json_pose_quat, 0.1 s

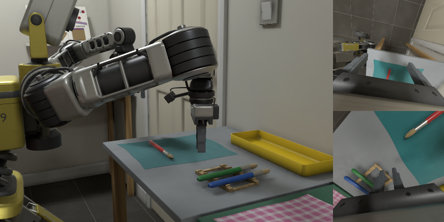R 426 -154 63, 0 1 -100, 36 93 1, 21. L 337 244 150, 1 0 -100, 100 1 1, 110. Base. Camera -8 -978 347, 37 91 -20, 93 -38 -1
{"right": {"position": [0.426, -0.154, 0.063], "rotation": [0.002, -0.185, -0.983, -0.003], "gripper": 0.021}, "left": {"position": [0.337, 0.244, 0.150], "rotation": [0.002, 0.702, 0.712, 0.002], "gripper": 0.110}, "base": [0.000, 0.000, 0.000]}

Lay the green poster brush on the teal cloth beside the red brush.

{"right": {"position": [0.433, -0.185, 0.062], "rotation": [-0.001, -0.104, -0.995, 0.000]}, "left": {"position": [0.337, 0.245, 0.150]}}
